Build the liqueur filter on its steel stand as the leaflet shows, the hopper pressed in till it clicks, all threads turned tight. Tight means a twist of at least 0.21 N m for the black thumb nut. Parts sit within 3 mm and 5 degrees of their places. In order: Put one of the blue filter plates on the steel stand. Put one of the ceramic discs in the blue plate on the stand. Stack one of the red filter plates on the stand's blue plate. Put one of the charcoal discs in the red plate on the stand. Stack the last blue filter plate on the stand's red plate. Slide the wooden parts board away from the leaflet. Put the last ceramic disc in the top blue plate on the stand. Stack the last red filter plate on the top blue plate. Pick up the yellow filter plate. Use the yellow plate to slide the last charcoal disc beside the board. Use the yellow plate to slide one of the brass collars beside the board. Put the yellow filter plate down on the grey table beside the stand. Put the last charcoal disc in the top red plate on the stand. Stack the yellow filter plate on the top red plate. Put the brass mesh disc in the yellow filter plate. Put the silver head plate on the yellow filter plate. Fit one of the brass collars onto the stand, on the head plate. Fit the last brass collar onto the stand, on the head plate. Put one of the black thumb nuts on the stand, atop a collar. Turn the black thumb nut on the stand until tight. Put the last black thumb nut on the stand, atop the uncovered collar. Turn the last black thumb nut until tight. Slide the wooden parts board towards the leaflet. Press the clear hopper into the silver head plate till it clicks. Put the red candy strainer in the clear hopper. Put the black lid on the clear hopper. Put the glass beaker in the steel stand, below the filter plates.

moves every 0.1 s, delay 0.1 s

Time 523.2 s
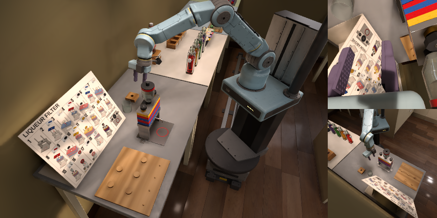C545 R475661456491598480585497447040e556586477

R487548507501530502500
R488548503501528503500
R490538500500522503500
R494525500499515502500
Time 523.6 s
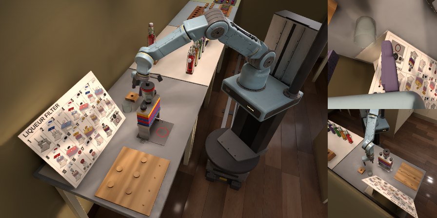C545 R469685460481597489549500413063e550596469

R497511499500508501500
R499504500
R500500500500500500500
hold
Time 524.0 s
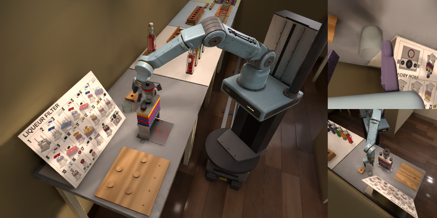C545 R467692460478597492536500407064e549601465

R498500499
R491500497499500502500
R481501495499500504500
R471508492498500507500
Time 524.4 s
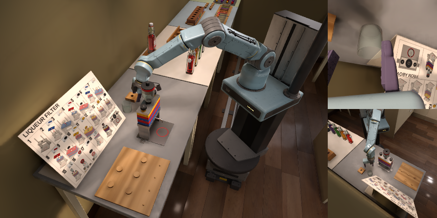C545 R465692459476597491536500407063e548602466

R467516490497500509500
R477521493497500507500
R490523498
R498520499
